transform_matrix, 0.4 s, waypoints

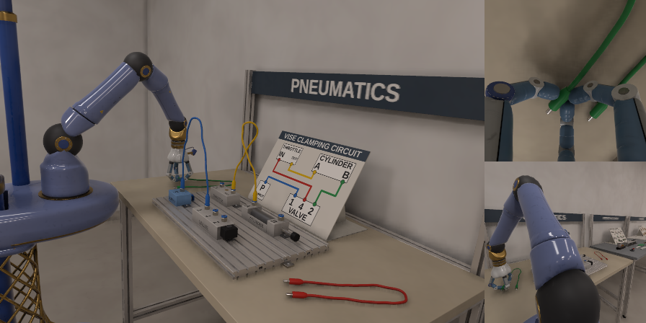R 509 131 15, 2 0 -100, -20 -98 0, 10, tips 0 -16 131, 9 8 130, -8 8 129. Base. Camera -78 -1221 461, 54 81 -23, 84 -55 6
matrix: 0.979 -0.201 0.024 0.509 -0.201 -0.980 -0.003 0.131 0.024 -0.002 -1.000 0.015; gripper: 0.010; thumb: 0.000 -0.016 0.131; index: 0.009 0.008 0.130; middle: -0.008 0.008 0.129
base: 0.000 0.000 0.000

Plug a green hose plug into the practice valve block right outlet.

matrix: 0.997 -0.032 0.073 0.510 -0.033 -0.999 0.011 0.129 0.073 -0.013 -0.997 0.084; gripper: 0.000; thumb: 0.000 -0.008 0.126; index: 0.001 0.001 0.123; middle: -0.002 0.001 0.124
